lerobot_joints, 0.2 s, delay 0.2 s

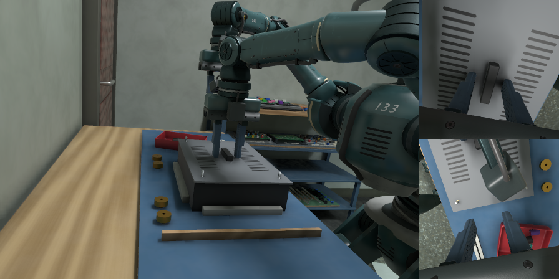R joints 141 26 -123 87 -43 85 137, 453 -121 177, 0 7 -100, 100 0 0, 38. L joints 123 12 -112 84 -55 82 152, 459 18 86, -1 0 -100, -100 1 1, 38. Torso joints 250. Base. Camera 648 643 272, -22 -94 -24, -97 20 10
{"right_j1.pos": 140.6, "right_j2.pos": 25.6, "right_j3.pos": -122.8, "right_j4.pos": 87.4, "right_j5.pos": -42.7, "right_j6.pos": 85.2, "right_j7.pos": 137.4, "right_grip.pos": 35, "left_j1.pos": 123.4, "left_j2.pos": 12.1, "left_j3.pos": -111.9, "left_j4.pos": 84.2, "left_j5.pos": -55.4, "left_j6.pos": 81.6, "left_j7.pos": 152.5, "left_grip.pos": 35, "t1.pos": 249.6, "forward.pos": 0.0, "left.pos": 0.0, "turn_left.pos": 0.0}

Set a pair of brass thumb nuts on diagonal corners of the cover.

{"right_j1.pos": 137.0, "right_j2.pos": 24.0, "right_j3.pos": -120.9, "right_j4.pos": 81.6, "right_j5.pos": -44.6, "right_j6.pos": 87.5, "right_j7.pos": 126.4, "right_grip.pos": 35, "left_j1.pos": 124.3, "left_j2.pos": 12.2, "left_j3.pos": -111.3, "left_j4.pos": 82.5, "left_j5.pos": -54.5, "left_j6.pos": 83.5, "left_j7.pos": 151.5, "left_grip.pos": 35, "t1.pos": 249.6, "forward.pos": 0.0, "left.pos": 0.0, "turn_left.pos": 0.0}
